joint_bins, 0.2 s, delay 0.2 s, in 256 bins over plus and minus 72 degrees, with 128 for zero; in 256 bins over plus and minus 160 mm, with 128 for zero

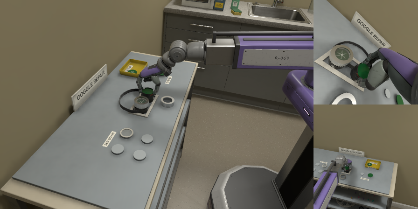R joints 9 83 80 -6 -46 9, 713 -102 898, 1 -1 -100, 96 -27 1, 45, tips 15 17 122, 24 77 123, 6 76 123, -8 29 69, -17 31 61. Torso joints 663. Base. Camera 686 752 1467, -2 -80 -60, -100 -2 5

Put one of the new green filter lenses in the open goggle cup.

128 128 128 128 128 128 133 128 127 128 128 129 128 128 129 128 129 128 127 128 128 128 128 128 128 128
